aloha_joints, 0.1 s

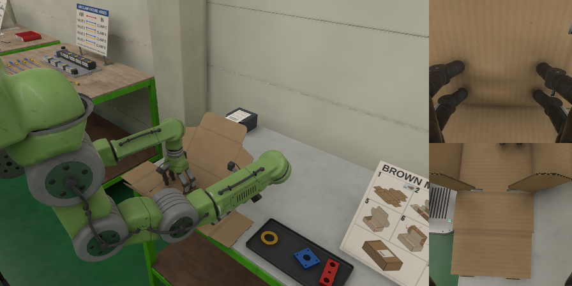R joints 16 8 51 41 94 -146 47, 531 -188 888, -8 58 -81, 99 10 -2, 126, tips 18 -101 127, 18 102 129, -18 102 129, -18 -102 129. L joints -18 0 58 37 38 -115 -32, 533 50 817, 3 -1 -100, -3 100 -1, 79, tips 18 47 146, 18 -48 146, -18 -48 147, -18 49 146. Torso joints 713. Base. Camera -73 -672 1614, 63 56 -54, 67 -75 0
[-0.314, 0.004, 1.016, 0.649, 0.663, -2.007, -0.562, 0.63, 0.018, 0.047, 0.146, 0.018, -0.048, 0.146, -0.018, -0.048, 0.147, -0.018, 0.049, 0.146, 0.282, 0.136, 0.889, 0.711, 1.634, -2.541, 0.816, 1.00, 0.018, -0.101, 0.127, 0.018, 0.102, 0.129, -0.018, 0.102, 0.129, -0.018, -0.102, 0.129, 0.713, 0.000, 0.000, 0.000]

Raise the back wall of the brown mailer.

[-0.318, -0.002, 0.980, 0.658, 0.629, -1.956, -0.580, 0.71, 0.018, 0.049, 0.147, 0.018, -0.056, 0.147, -0.018, -0.048, 0.147, -0.018, 0.048, 0.147, 0.304, 0.340, 0.617, 0.600, 1.618, -2.435, 0.592, 1.00, 0.018, -0.101, 0.127, 0.018, 0.102, 0.129, -0.018, 0.102, 0.129, -0.018, -0.101, 0.129, 0.711, 0.000, 0.000, 0.000]
